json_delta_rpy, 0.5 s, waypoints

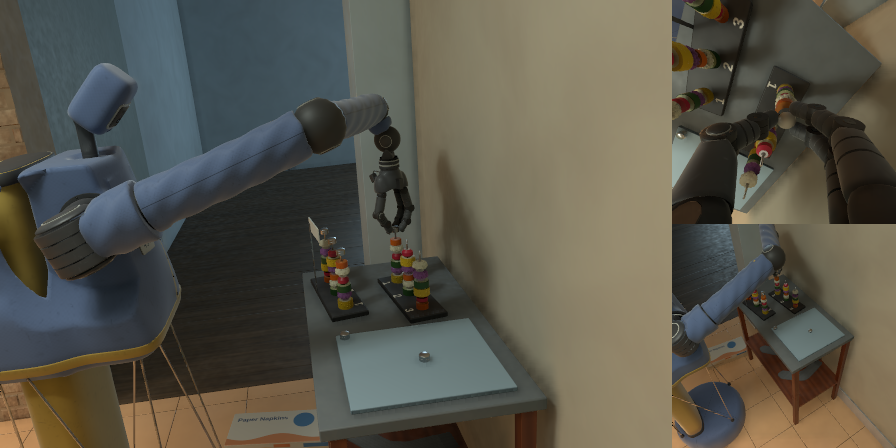R 816 211 200, 1 -1 -100, 87 50 0, 13, tips 0 -18 177, 15 16 178, -15 19 178. Base. Camera 555 -1371 736, 5 95 -31, 99 -8 -9

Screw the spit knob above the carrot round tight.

{"arm": {"position": {"x": 0.3, "y": 0.5, "z": -1.3}, "rotation": {"roll": 0.2, "pitch": -0.3, "yaw": -26.0}, "grip": 0.00, "thumb": {"thumb_x": 0.0, "thumb_y": 11.8, "thumb_z": -4.3}, "index": {"index_x": 0.0, "index_y": -8.2, "index_z": -3.0}, "middle": {"middle_x": 0.0, "middle_y": -10.2, "middle_z": -3.6}}, "base": {"forward": 0.0, "left": -0.1, "turn_left": -0.1}}
